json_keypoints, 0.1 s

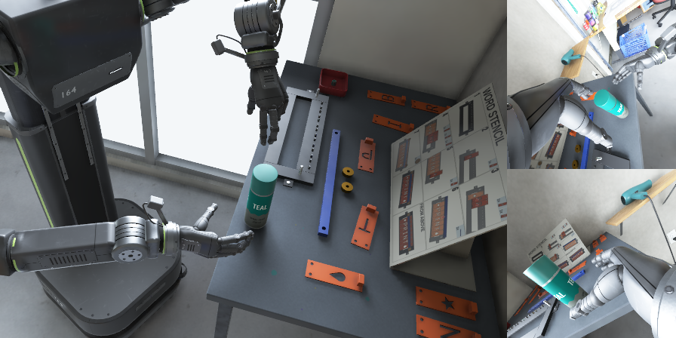R 516 11 82, 4 99 -16, 100 -4 0, 81, tips 13 -10 103, 17 89 104, 4 89 106, -10 90 102, -24 88 86. L 462 140 235, 0 1 -100, -87 49 0, 80, tips 13 7 104, 20 -85 106, 5 -86 106, -8 -34 55, -18 -33 50. Base. Camera 797 -401 776, -36 59 -73, 77 62 12
{"right": {"points": [511.3, -107.0, 101.0, 465.5, 13.4, 82.3, 566.0, 9.6, 82.4], "thumb": [12.6, -10.3, 103.2], "index": [17.5, 88.9, 103.9], "middle": [3.7, 89.4, 105.5], "ring": [-10.5, 89.9, 102.4], "little": [-23.9, 87.5, 85.9]}, "left": {"points": [461.6, 139.2, 355.2, 418.4, 164.3, 235.2, 505.5, 115.3, 235.2], "thumb": [12.7, 7.2, 104.3], "index": [20.2, -85.2, 105.7], "middle": [5.2, -85.6, 105.6], "ring": [-8.0, -34.0, 55.0], "little": [-17.6, -32.8, 49.8]}, "base": [0.0, 0.0, 0.000]}

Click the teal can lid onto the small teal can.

{"done": true}
